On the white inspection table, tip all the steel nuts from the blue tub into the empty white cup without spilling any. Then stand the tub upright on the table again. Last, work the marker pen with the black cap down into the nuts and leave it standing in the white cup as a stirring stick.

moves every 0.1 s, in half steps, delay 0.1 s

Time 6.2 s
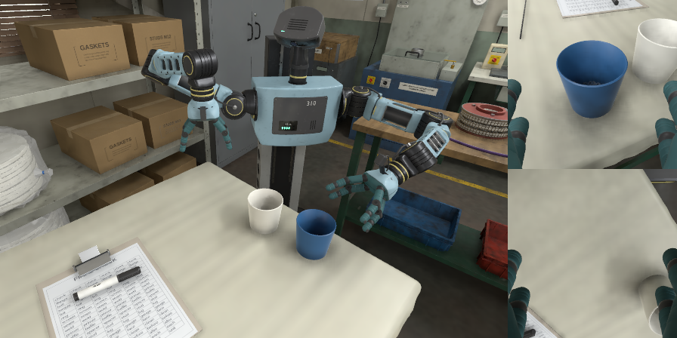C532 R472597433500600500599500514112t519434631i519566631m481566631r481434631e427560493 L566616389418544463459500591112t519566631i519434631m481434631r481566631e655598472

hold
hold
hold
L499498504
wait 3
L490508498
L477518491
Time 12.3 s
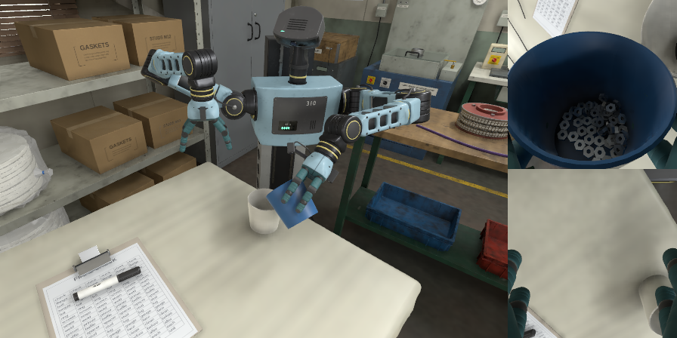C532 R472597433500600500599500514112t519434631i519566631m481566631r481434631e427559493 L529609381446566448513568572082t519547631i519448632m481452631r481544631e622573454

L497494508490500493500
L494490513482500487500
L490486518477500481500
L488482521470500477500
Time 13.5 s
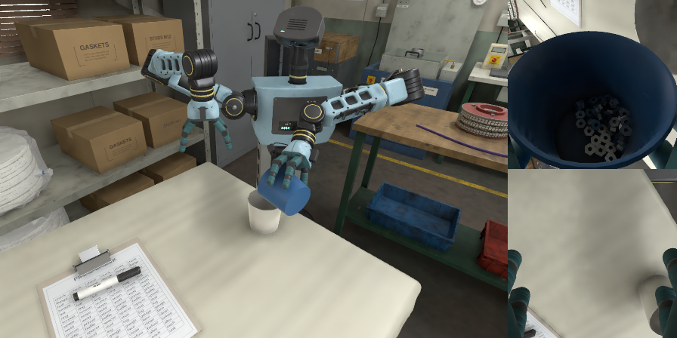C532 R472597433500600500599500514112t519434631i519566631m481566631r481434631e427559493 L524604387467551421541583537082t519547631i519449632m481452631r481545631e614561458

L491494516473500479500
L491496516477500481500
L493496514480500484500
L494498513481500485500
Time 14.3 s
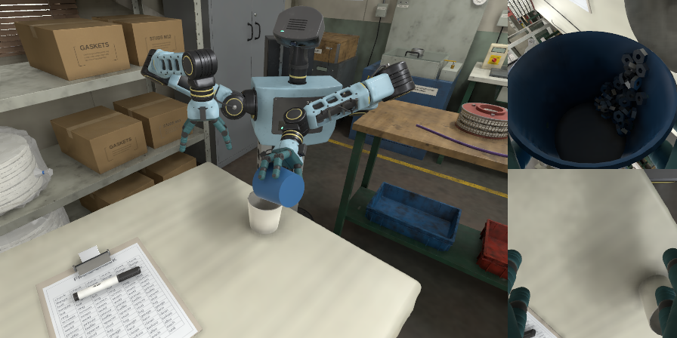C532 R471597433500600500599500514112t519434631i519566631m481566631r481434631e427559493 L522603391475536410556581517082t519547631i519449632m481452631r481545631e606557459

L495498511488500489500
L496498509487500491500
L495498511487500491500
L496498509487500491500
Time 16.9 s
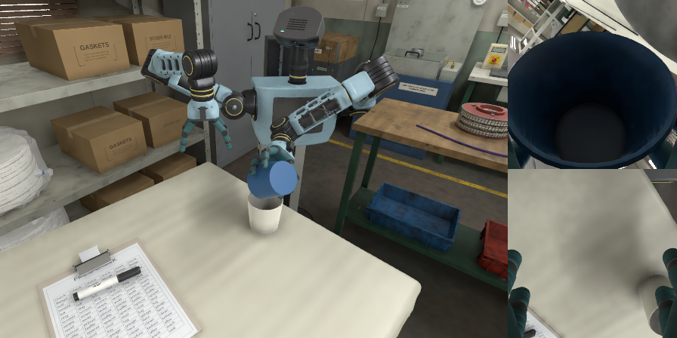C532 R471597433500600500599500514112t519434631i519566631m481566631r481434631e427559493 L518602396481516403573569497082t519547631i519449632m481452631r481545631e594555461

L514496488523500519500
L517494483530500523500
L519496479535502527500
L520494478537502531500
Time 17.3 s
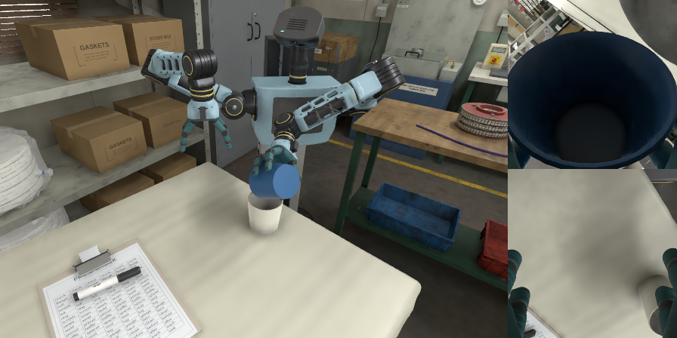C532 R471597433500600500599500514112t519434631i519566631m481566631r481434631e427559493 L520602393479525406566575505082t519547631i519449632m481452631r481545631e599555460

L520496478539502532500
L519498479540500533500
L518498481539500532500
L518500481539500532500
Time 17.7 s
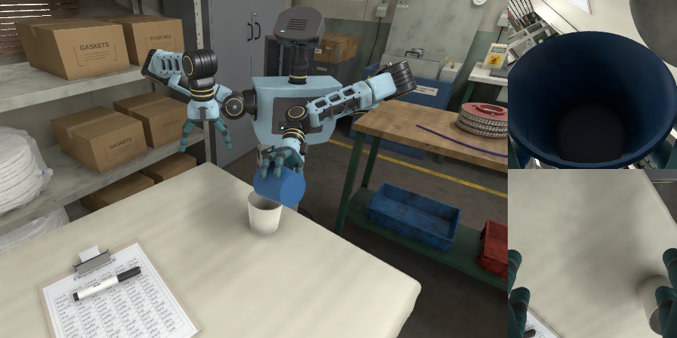C532 R472597433500600500599500514112t519434631i519566631m481566631r481434631e427559493 L523602390473541413553582522082t519547631i519449632m481452631r481545631e608557459

L518502481539500532500
L520504482539502532500
L520506482539502532500
L518508481539500532500
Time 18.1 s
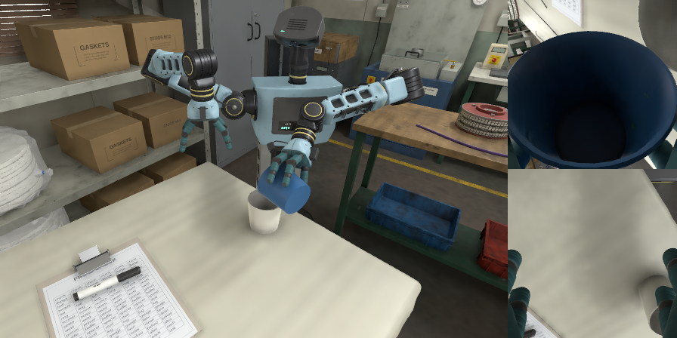C532 R472597433500600500599500514112t519434631i519566631m481566631r481434631e427559493 L525603387465554424538583541082t519547631i519449632m481452631r481545631e614560458

L518510481539500532500
L518512481539500532500
L519514479540500533500
L519516479540500533500
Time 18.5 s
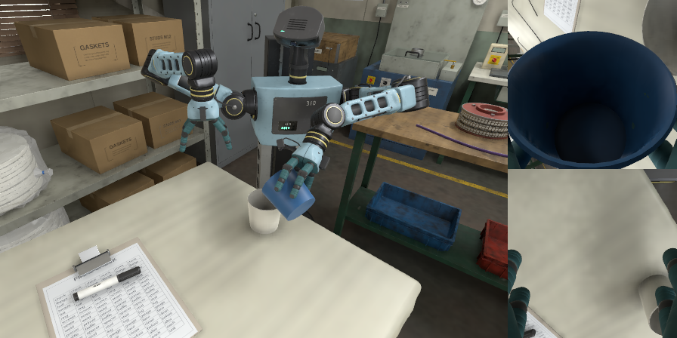C532 R472597433500600500599500514112t519434631i519566631m481566631r481434631e427559493 L527605383454562437523577559082t519547631i519449632m481452631r481545631e619566456

L519516479539502532500
L521520480539502532500
L521522480539500532500
L523524482539498532500
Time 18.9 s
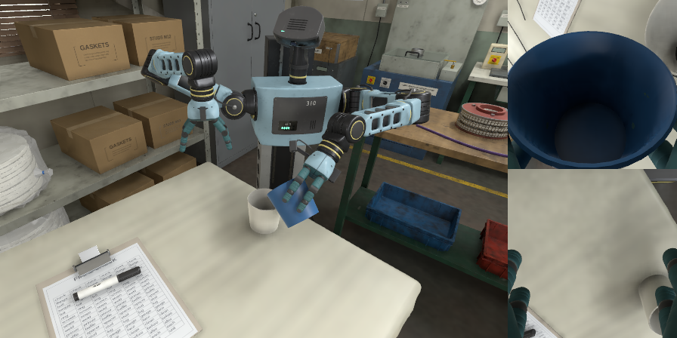C532 R472597433500600500599500514112t519434631i519566631m481566631r481434631e427559493 L530608380442566452511565576082t519547631i519449631m481452631r481545631e622575454

L523524482539498532500
L526526484536494532500
L530526489535490534500
L535526495532484534500
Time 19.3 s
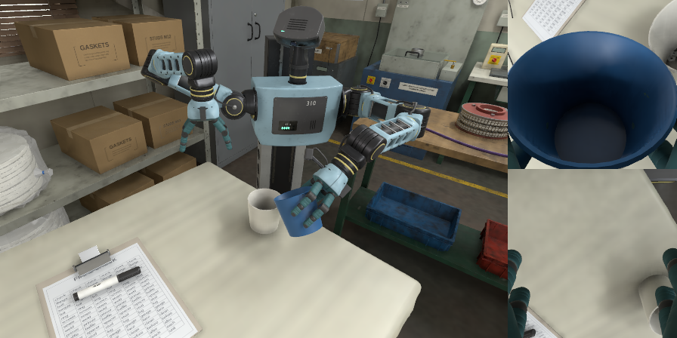C532 R472597433500600500599500514112t519434631i519566631m481566631r481434631e427560493 L533612377431564466500547588082t519547631i519449631m481452631r481545631e623585452

L537526503530480533500
L536526508529476532500
L532526513529474532500
L527524517529474532500
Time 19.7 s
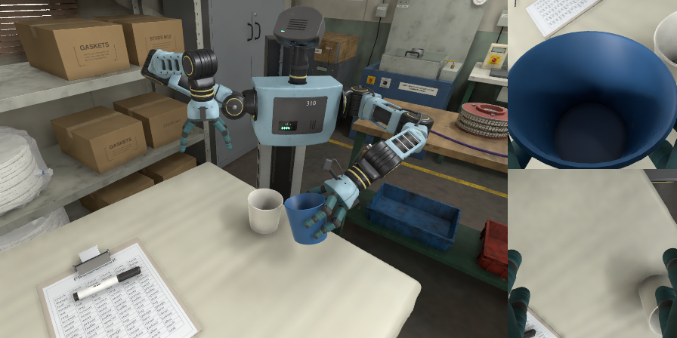C532 R472597433500600500599500514112t519434631i519566631m481566631r481434631e427560493 L538616376423556469483529594082t519547631i519449631m481452631r481545631e629592454

L525524520529474532500
L521536519527478528500
L517552517522480525500
L512560511e517536514
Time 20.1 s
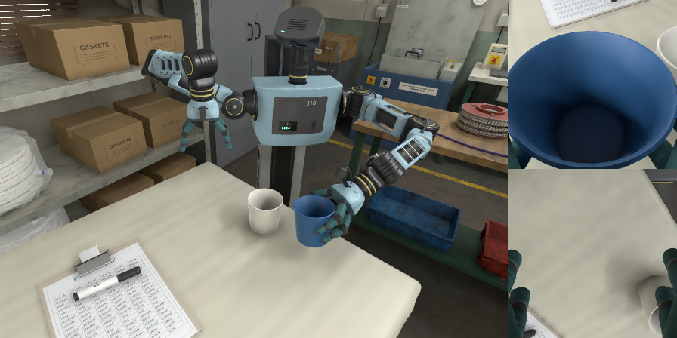C532 R472597433500600500599500514112t519434631i519566631m481566631r481434631e427560493 L542621379419547465465509593082t519547631i519449631m481452631r481544631e636597457

L507560507507494507500e505528506
L504548505e499526504
L502534504502500501500e496518499
Le497512500
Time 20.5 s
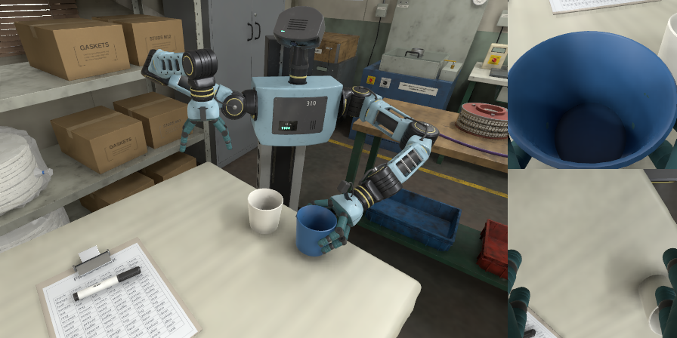C532 R472597433500600500599500514112t519434631i519566631m481566631r481434631e427560493 L544630380418544464460501592082t519547631i519449631m481452631r481544631e638602459

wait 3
Lt500483500i500522501m500524499r500477498
Lt500494500i500507501m500508500r500492500
Lt500501500i500499500m500499500r500501500
Lt500503500i500497500m500497500r500503500
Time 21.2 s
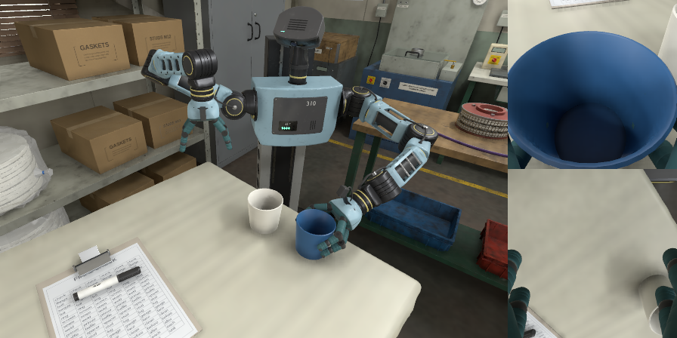C532 R472597433500600500599500514112t519434631i519566631m481566631r481434631e427560493 L544632380418544464460500592084t519547631i519448631m481451631r481545631e638604459

Lt500505500i500496500m500495500r500505500
Lt500514500i500487500m500487500r500515500
Li500487500m500490500
Lt500507500i500494500m500494500r500510500
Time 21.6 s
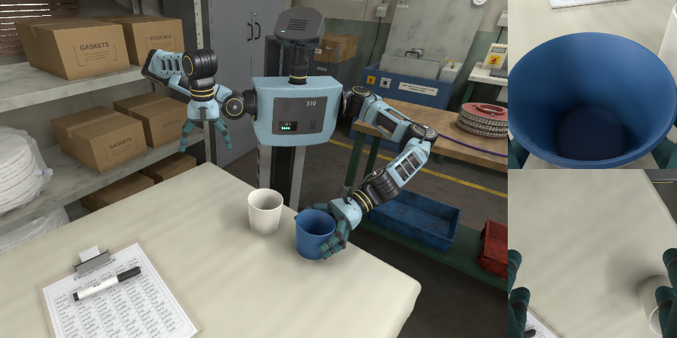C532 R472597433500600500599500514112t519434631i519566631m481566631r481434631e427560493 L544632380418544464460500592102t519558631i519439632m481443631r481554632e638604459

L502500501i500503500
Li500506500
hold
Lt500499500
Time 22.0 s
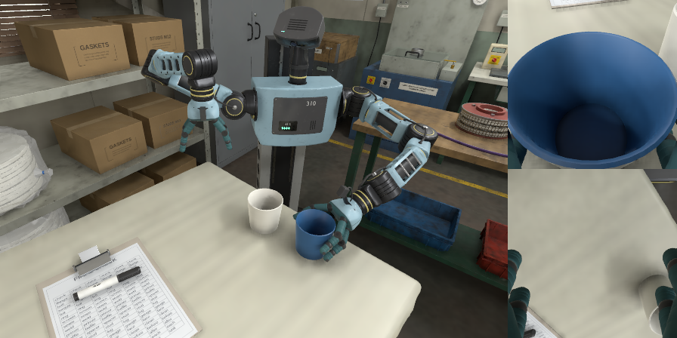C532 R472597433500600500599500514112t519434631i519566631m481566631r481434631e427560493 L544633380418544464460500592106t519561631i519439632m481439631r481561631e638604459

L500498503
hold
Lr500499500
R500500497499502502500t500512500i500488500m500488500r500512500 L507494505
R494502484496506502500 L516488509
R487504466494512505500t500511500i500489500m500489500r500511500 L529476515500498500500
R476508447490520508500t500510499i500490499m500490499r500510499 L543466522
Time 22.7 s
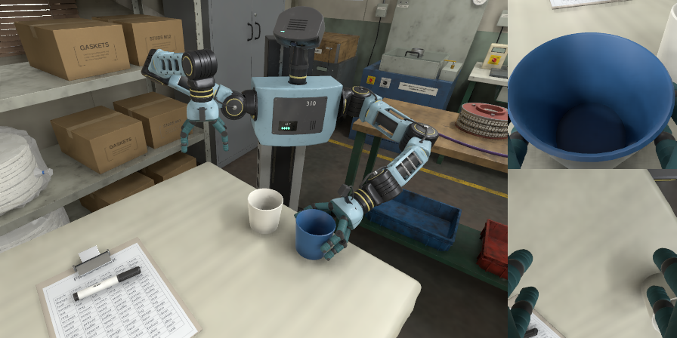C532 R471597431499600499599501512095t519445632i519556632m481556632r481444632e428559492 L545632380418544464460500592104t519560631i519440631m481439631r481560632e639603459

R468512427487526508500t500511500i500490500m500490500r500510500 L555454529
R459514408483534510500t500511500i500489500m500489500r500511500 L570444536
R454518395481538513500t500512500i500489500m500489500r500511500 L576440538
R451522388478540514500t500511500i500489500m500489500r500511500 L574442537
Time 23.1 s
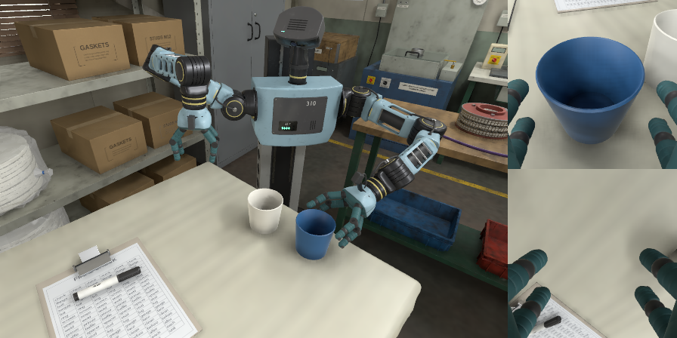C532 R465599419494600494600505497072t519457631i519545631m481545631r481455631e430555489 L554624385418544463459500591104t519560631i519440631m481440631r481560632e646600464

R450526387476540513500t500512500i500489500m500489500r500511500 L562450531
R448528386476540513500t500505500i500489500m500489500r500511500 L547462523
R446532385475540512500t500505500i500495500m500495500r500505500 L530474516
R447534383472538512500i500495500m500495500r500505500
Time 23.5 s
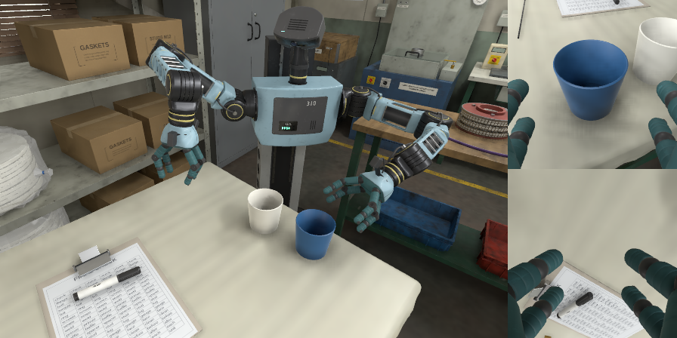C532 R457604400485598486596511474048t519468631i519533632m481533632r481467632e437550481 L564617389418544463459500591104t519560631i519440631m481440631r481560632e654597471

R447538383470538511500t500507498i500492498m500492498r500508498e536506430
R449540384470538508500t500501499i500498499m500498499r500502499e536514427
R448542386470538508500i500499500m500499500r500501500e535524425
R450546387468538507500t500498501e530538421
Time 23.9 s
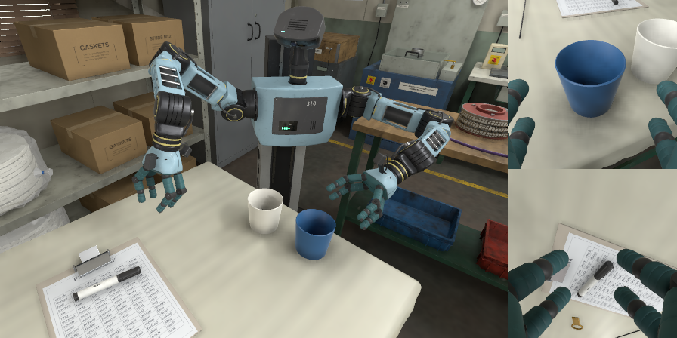C532 R448610380476594477587511452039t519473630i519528630m481528630r481472630e443550469 L565616390418544463459500591104t519560631i519440631m481440631r481560632e655597472

R450550390468536507500e530548421
R451554393469534505500
R457560407472530505500
R469566429478522504500
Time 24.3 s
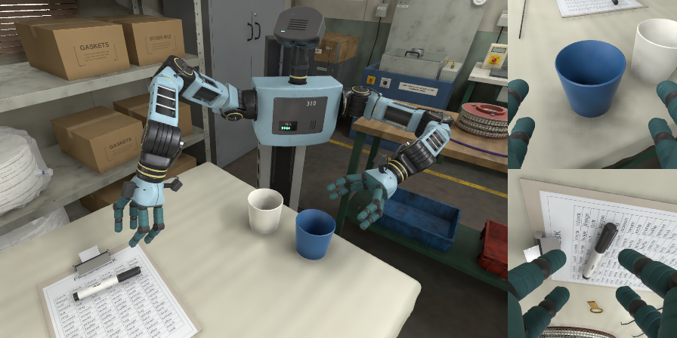C532 R439618362467589469575505434042t519471631i519529631m481529631r481471631e449557457 L565616390418544463459500591104t519560631i519440631m481440631r481560632e655597472

R480564455485514504500
R492552477
R496536492494502501500
hold
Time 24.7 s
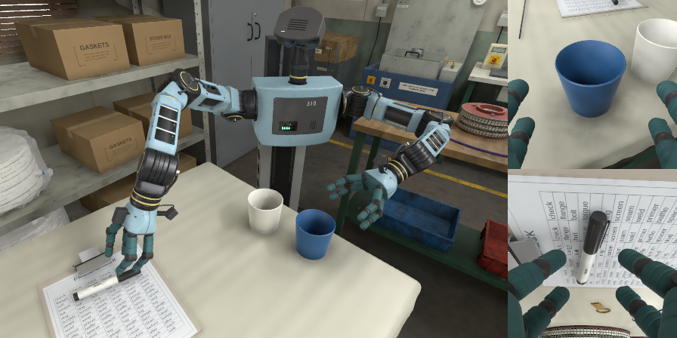C532 R436628354463586465569501428042t519471631i519529631m481529631r481471631e453564449 L565616390418544463459500591104t519560631i519440631m481440631r481560632e655597472

R500508503
hold
hold
hold
hold
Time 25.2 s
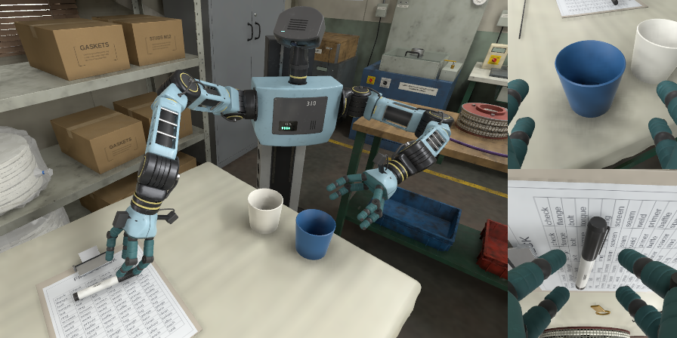C532 R436630354463586464569500428042t519471631i519529631m481529631r481471631e453564448 L565616390418544463459500591104t519560631i519440631m481440631r481560632e655597472

hold
hold
R502496504
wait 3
Rt500505500i500495500m500495500r500505500
R499502502
R499506502t500502499i500496499m500496499r500504499
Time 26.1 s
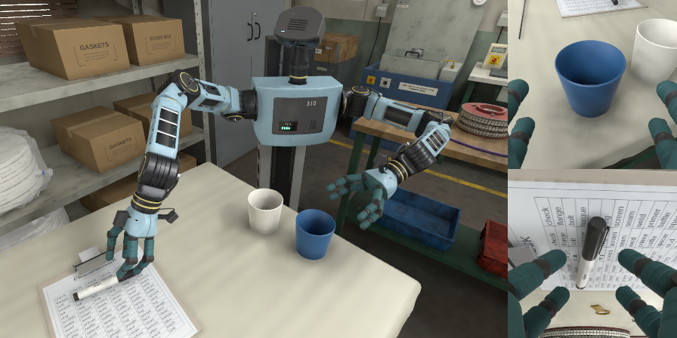C532 R436630354463586464569500428040t519472631i519528631m481528631r481472631e453564449 L565616390418544463459500591104t519560631i519440631m481440631r481560632e655597472

R498508499500502500500t500510497i500484495m500484495r500516495
R498510499t500504499i500493498m500493498r500507498
R498510499t500509498i500487496m500487496r500513496
R498510499t500496502i500507503m500507503r500493503
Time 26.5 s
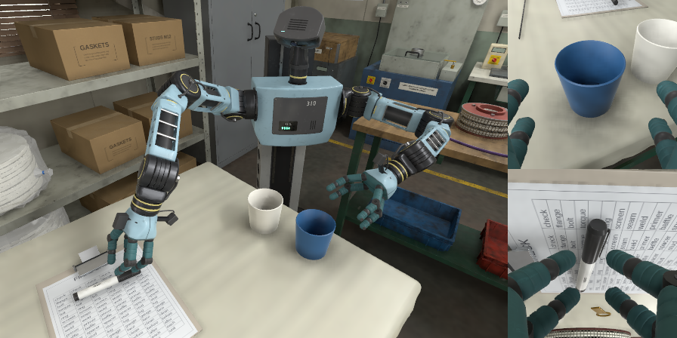C532 R436631354463586465569500427020t519481629i519517629m481517629r481483629e453565448 L565616390418544463459500591104t519560631i519440631m481440631r481560632e655597472

R498510499500502500500i500508503m500508503r500492503
R498510499i500509503m500509503r500491503
R498510499
R498510499
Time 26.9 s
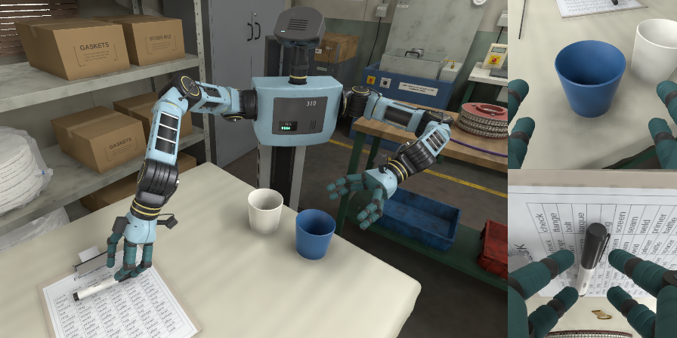C532 R435633353462586465568500427028t519477631i519522631m481522631r481478631e454566447 L565616390418544463459500591104t519560631i519440631m481440631r481560632e655597472

R500510500
R502510501
R500512503
R500512503
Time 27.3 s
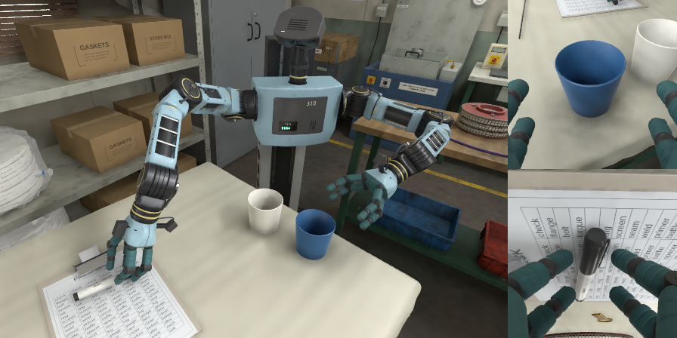C532 R435635353462586465568500427030t519477631i519523631m481523631r481477631e454567446 L565616390418544463459500591104t519560631i519440631m481440631r481560632e655597472

R500512503
R500512503
R500498503
hold
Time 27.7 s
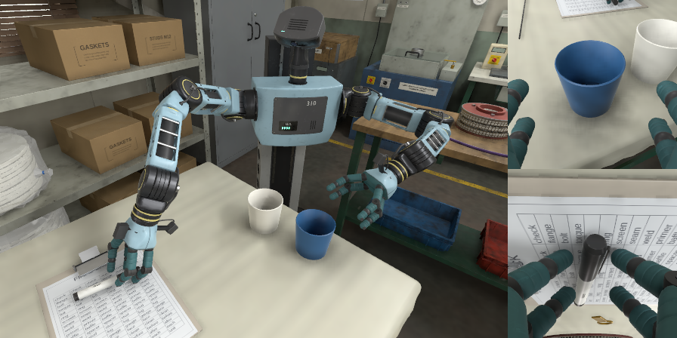C532 R435637353462586465568500427030t518477631i519523631m481523631r481477631e454568446 L565616390418544463459500591104t519560631i519440631m481440631r481560632e655597472

hold
Ri500501500
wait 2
Rt500505500i500496500m500495500r500505500
R499498502i500495500
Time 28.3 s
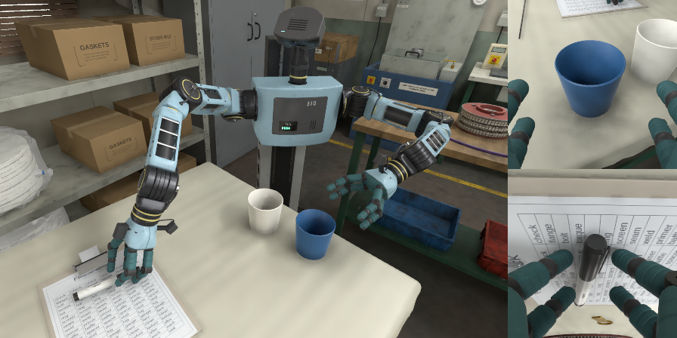C532 R435637353462586465568500427031t518477631i519524631m481523631r481477631e454568446 L565616390418544463459500591104t519560631i519440631m481440631r481560632e655597472

Rt500505500m500495500r500505500
Rt500505500i500495500m500495500r500505500
Rt500505500i500495500m500495500r500505500
Rt500505500i500495500m500495500r500505500
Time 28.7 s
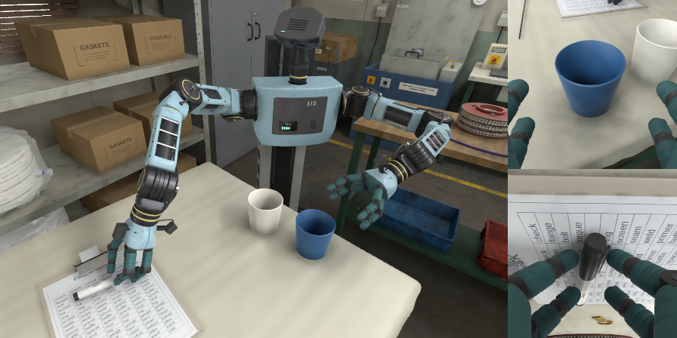C532 R435637353462586465568500427020t518482631i519519631m481518631r481482631e454568446 L565616390418544463459500591104t519560631i519440631m481440631r481560632e655597472

Rt500500499i500500499m500495500r500505500
Rm500495500r500505500
Rm500495500r500505500
Rm500495500r500505500
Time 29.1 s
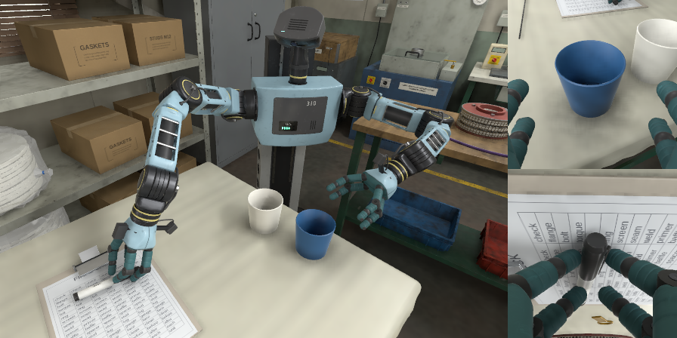C532 R435637353462586465568500427019t518483631i519518631m481512631r481488631e454568446 L565616390418544463459500591104t519560631i519440631m481440631r481560632e655597472

Rt500499501i500501501m500495500r500505500
Rm500495500r500505500
Rt500508497i500487496m500487494r500513494
Rt500518492i500473488m500475485r500525485
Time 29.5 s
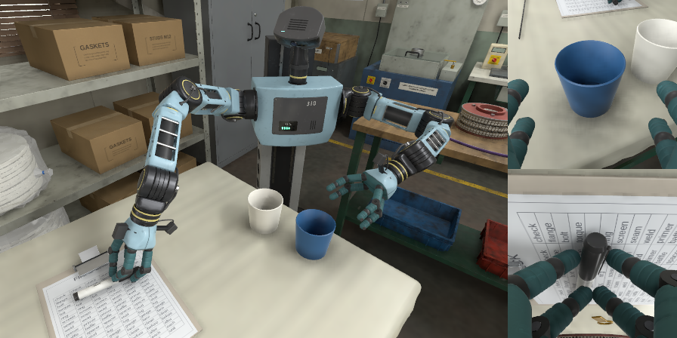C532 R435637353462586465568500427021t518483631i519519631m481507631r481493631e454568446 L565616390418544463459500591104t519560631i519440631m481440631r481560632e655597472

Rt500516493i500476489m500478486r500522486
Rt500513495i500481492m500480488r500520488
R500490503t500513495i500480491m500479488r500521488
R500476503m500479487r500521487
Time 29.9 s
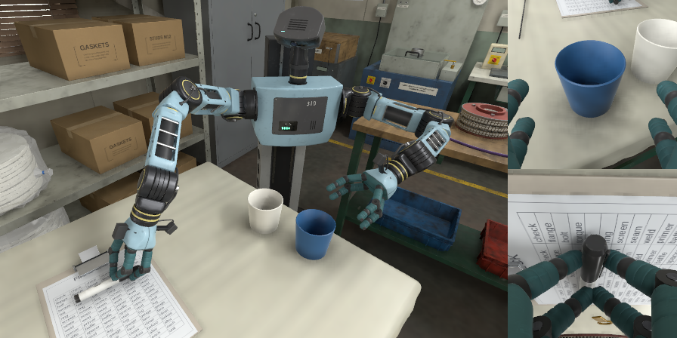C532 R435637353462586465568500427012t518486630i519514630m481505630r481495630e454568446 L565616390418544463459500591104t519560631i519440631m481440631r481560632e655597472

R505452503t500514494i500479490m500478487r500522487
R508428506501502498500i500478490m500477486r500523486
R525414517507502490500t500515494i500478489
R549410531514500480500i500477488m500476485r500524485
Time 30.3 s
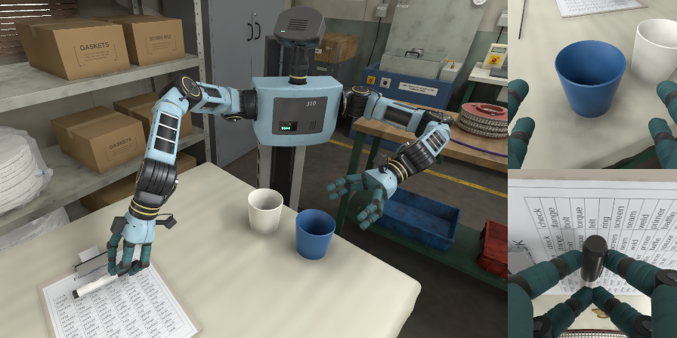C532 R435631353462586465568500426012t518486630i519514630m481505630r481495630e454566447 L565616390418544463459500591104t519560631i519440631m481440631r481560632e655597472

R573416546521500470500t500518492i500474486m500473482r500527482
R588426556525500464500t500520490i500470483m500470479r500530479
R596434562527500461500t500522489i500468481m500468476r500532476
R600440562529500459500i500467480
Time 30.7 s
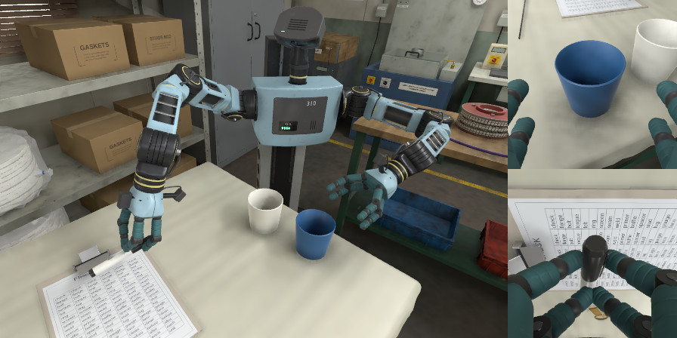C532 R445617359474593473567498426012t518487630i519514630m481505630r481495630e454560450 L565616390418544463459500591104t519560631i519440631m481440631r481560632e655597472

R600442562529500459500
R602444564530500457500e508496496
R602446564531500458500
R602448564531500458500
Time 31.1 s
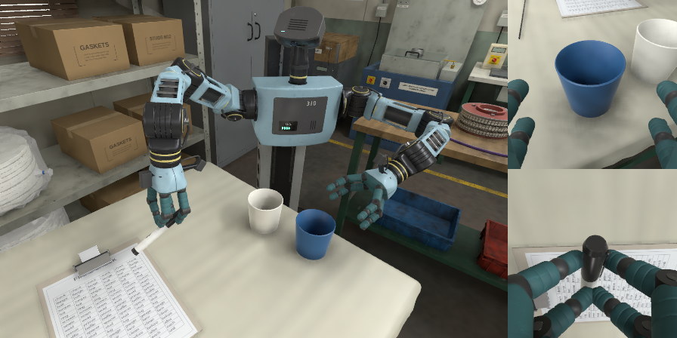C532 R462608369496599488566494425011t518487630i519514630m481505630r481495630e455557452 L565616390418544463459500591104t519560631i519440631m481440631r481560632e655597472

R600452562530500457500
R600454562530500457500
R599456564530500457500
R599458564530498457500
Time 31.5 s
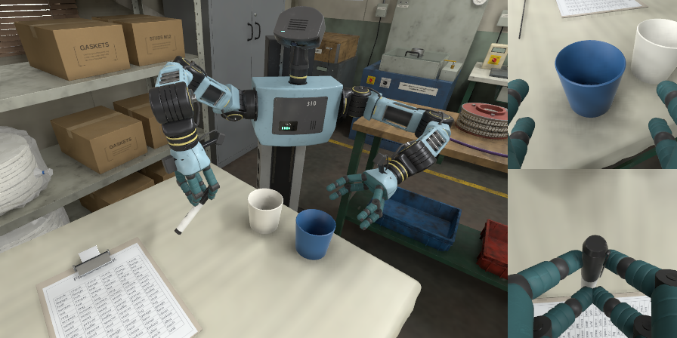C532 R478600379519598504564491424011t518487630i519514630m481505630r481495630e456556452 L565616390418544463459500591104t519560631i519440631m481440631r481560632e655597472

R601460565530498457500
R601464565530500457500e492510494
R600466562530500457500e488514496
R600470562530500457500e488516496
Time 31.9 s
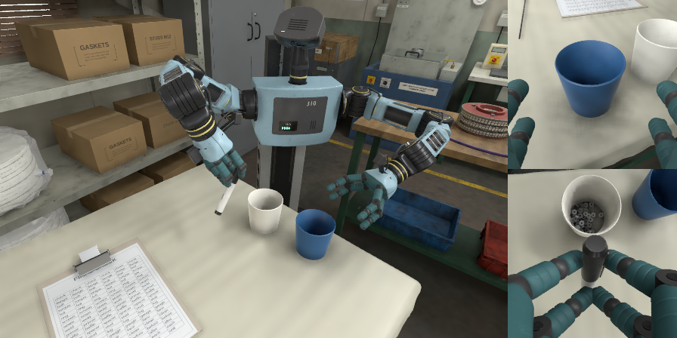C532 R495594389540590519562488423011t518487630i519514630m481505630r481495630e455556453 L565616390418544463459500591104t519560631i519440631m481440631r481560632e655597472

R594478561529500459500e488516496
R586488555526500462500e485518497
R565502543522500472500e486520495
R539516527
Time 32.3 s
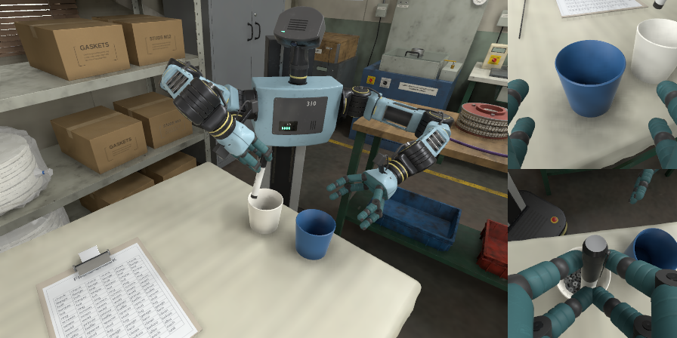C532 R511590398558575531560487421011t518487630i519514630m481505630r481495630e453558453 L565616390418544463459500591104t519560631i519440631m481440631r481560632e655597472

R520522514507500490500
hold
R502508504
hold
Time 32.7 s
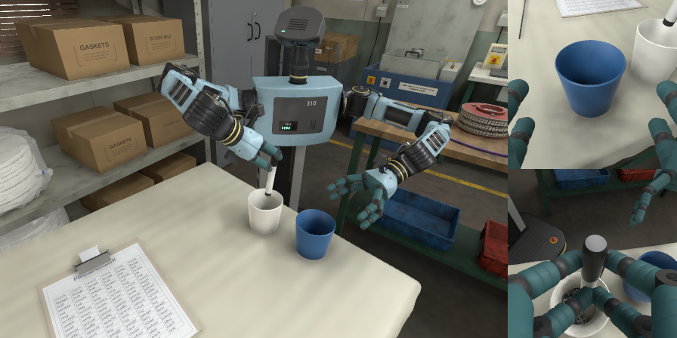C532 R516592402564568536559487420011t518487630i519514630m481505630r481495630e451560453 L565616390418544463459500591104t519560631i519440631m481440631r481560632e655597472

hold
hold
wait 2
R500510503
R502526504499500502500
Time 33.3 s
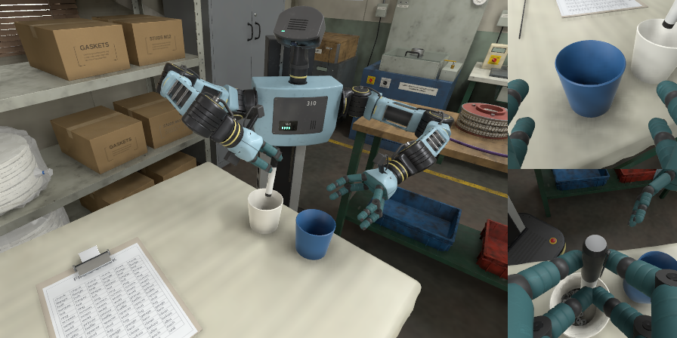C532 R516593402564568536559487420011t518487630i519514630m481505630r481495630e450560453 L565616390418544463459500591104t519560631i519440631m481440631r481560632e655597472

R504548505498500503500
R504566505497500505500
R503578507497500505500
R503578507497500505500e501506496
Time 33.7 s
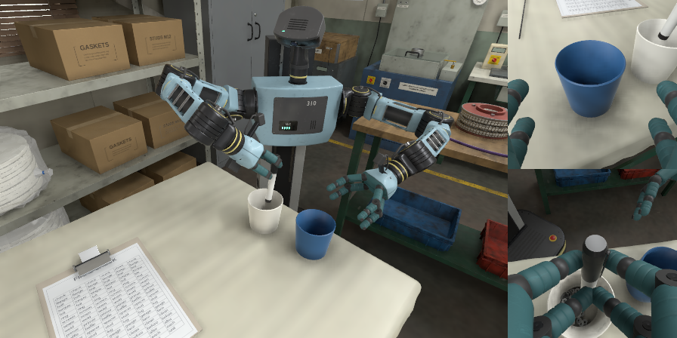C532 R517599402563569535559487420011t518487630i519514630m481505630r481495630e450561452 L565616390418544463459500591104t519560631i519440631m481440631r481560632e655597472

R503566507
R503548507498500503500
R502526504
R500512503
